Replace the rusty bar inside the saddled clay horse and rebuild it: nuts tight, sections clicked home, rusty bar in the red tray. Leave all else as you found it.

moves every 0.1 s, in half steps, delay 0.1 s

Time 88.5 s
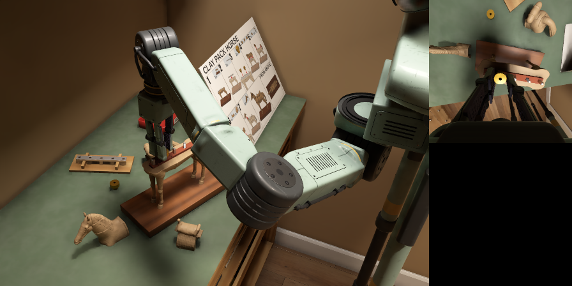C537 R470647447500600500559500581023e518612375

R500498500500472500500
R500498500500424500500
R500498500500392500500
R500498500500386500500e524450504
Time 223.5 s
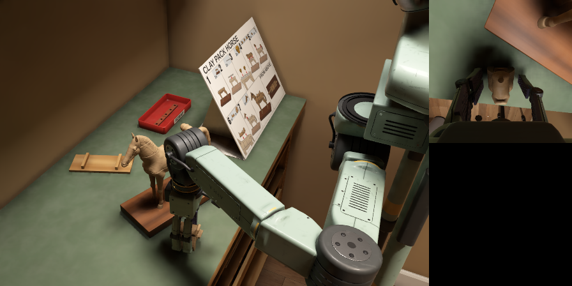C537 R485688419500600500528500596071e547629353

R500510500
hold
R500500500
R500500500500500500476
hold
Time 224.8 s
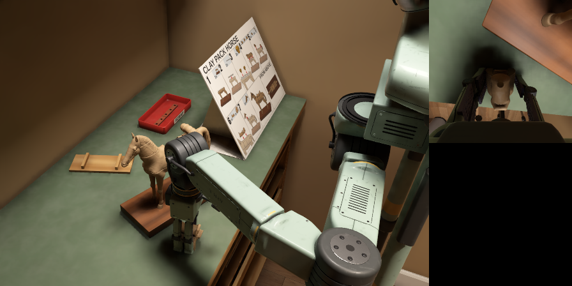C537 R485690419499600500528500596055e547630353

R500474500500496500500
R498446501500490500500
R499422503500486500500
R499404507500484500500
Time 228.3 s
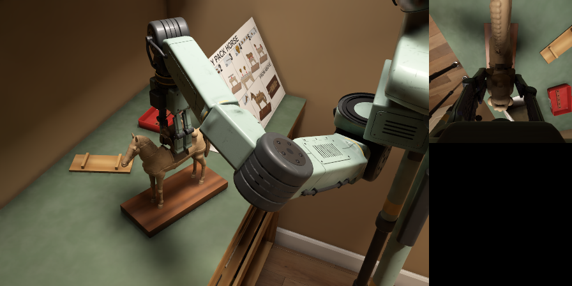C537 R475644452500600500430500572055e521604377

hold
hold
R499518498
R499534498
R500534500
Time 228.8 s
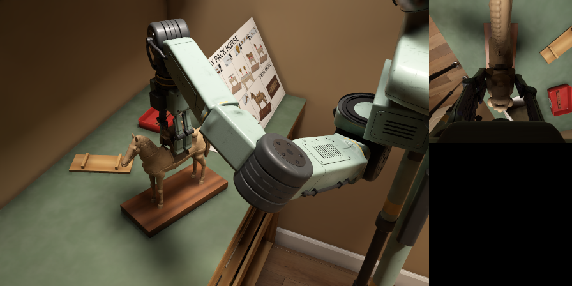C537 R475645452500600500430500572055e521605376

R500524500
R500518500
R500514500
R500508500
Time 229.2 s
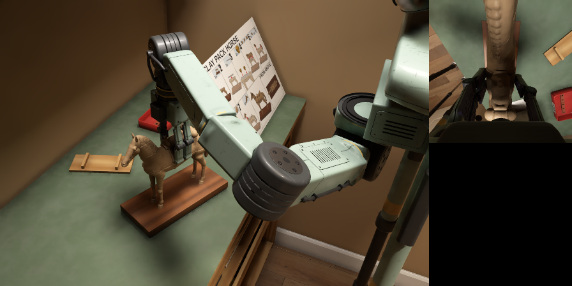C537 R475652452500600500430500572055e520608375

R499506498
R499500498
R499494498
hold
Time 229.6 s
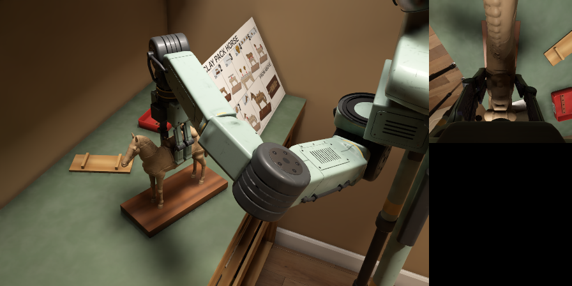C537 R475652452500600500430500572055e520608375

hold
R499496498
R499498498500500500517
hold
R500500500
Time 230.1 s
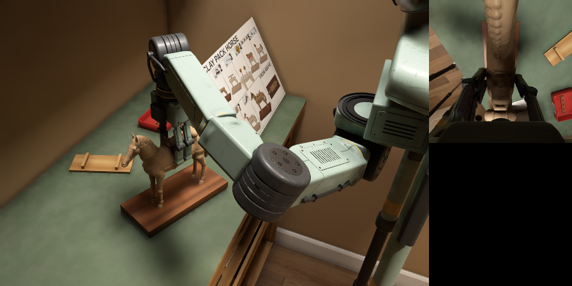C537 R475652452500600500430500572060e520608375

hold
hold
hold
R503478501
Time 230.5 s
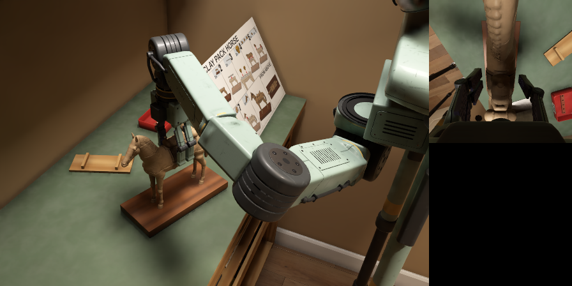C537 R475652452500600500430500572072e520608375

R504452505500500500507
R510430511
R517418516500500500512
R522414523
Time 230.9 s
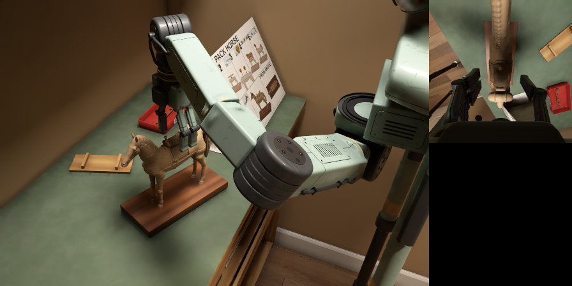C537 R477640453500600500430500572083e521603377

R528416527500500500506
R533422533
R535428537499500498512e486474535
R532442531e483486530
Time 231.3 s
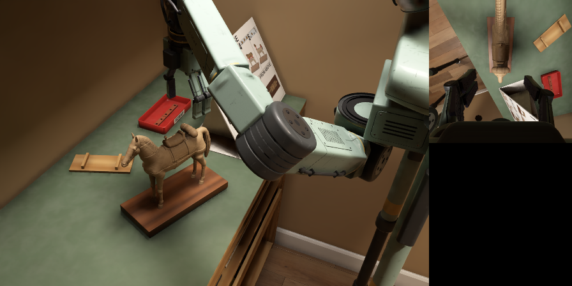C537 R484622460499600500430499572092e521594383

R524460522
R512480512
hold
hold
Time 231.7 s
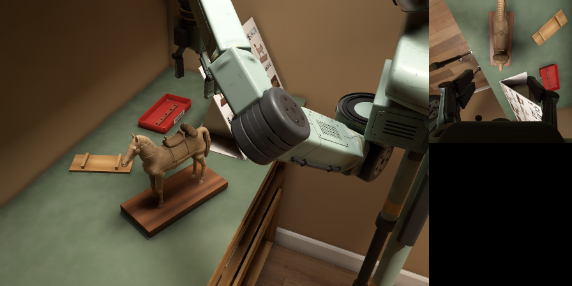C537 R488614464500600500430500572100e520591388

hold
hold
hold
R500500500
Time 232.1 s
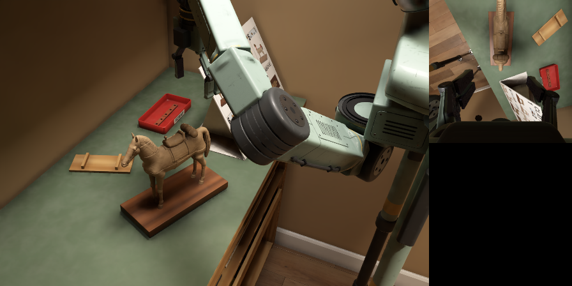C537 R488614464500600500430500572100e519591388

hold
hold
hold
hold
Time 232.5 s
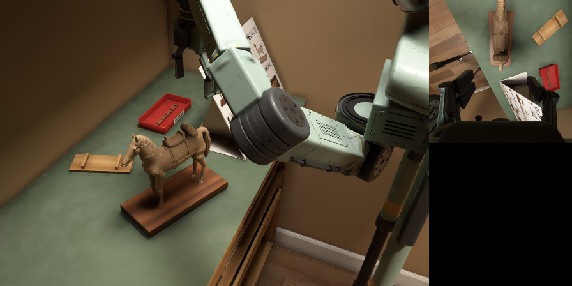C537 R488614464500600500430500572100e519591388

done
